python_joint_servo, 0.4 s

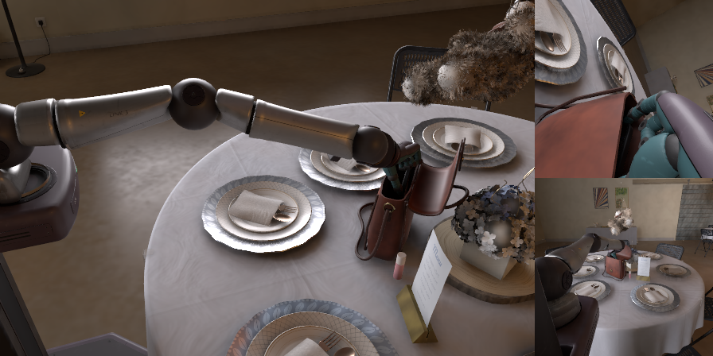R joints 4 87 -47 24 105 47 -104, 884 -82 156, 44 -10 -89, 66 71 25, 49, tips 15 4 125, 16 90 126, 6 45 63, -10 43 56, -22 42 51. Torso joints 717. Camera 287 -842 788, 26 78 -57, 95 -32 -1
arm.servo_j([0.071, 1.517, -0.822, 0.426, 1.824, 0.826, -1.807])
arm.gripper.move(0.049)
arm.move_thumb(0.015, 0.004, 0.125)
arm.move_index(0.016, 0.090, 0.126)
arm.move_middle(0.006, 0.045, 0.063)
arm.move_ring(-0.010, 0.043, 0.056)
arm.move_little(-0.022, 0.042, 0.051)
torso.move(0.717)

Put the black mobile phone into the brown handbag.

arm.servo_j([0.071, 1.517, -0.822, 0.423, 1.825, 0.825, -1.807])
arm.gripper.move(0.056)
arm.move_thumb(0.015, -0.001, 0.125)
arm.move_index(0.016, 0.095, 0.126)
arm.move_middle(0.006, 0.046, 0.063)
arm.move_little(-0.021, 0.041, 0.051)
